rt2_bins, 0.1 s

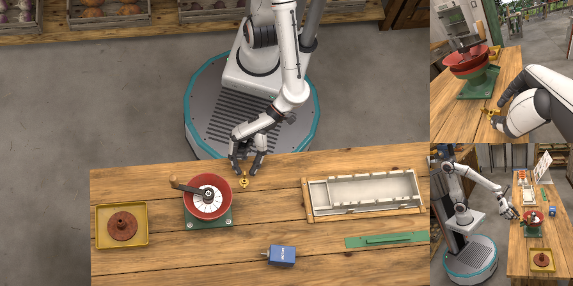R 570 88 33, 71 19 -68, 25 -97 0, 9, tips 21 44 177, 22 88 178, 9 62 106, -14 57 94, -31 56 85. Base. Camera 1255 158 1764, -39 -10 -91, -30 95 3

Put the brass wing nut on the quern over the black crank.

0 129 128 126 128 128 128 238 128 128 128 128 128 128 128 128 128 128 128 128 128 128 128 128 128 128
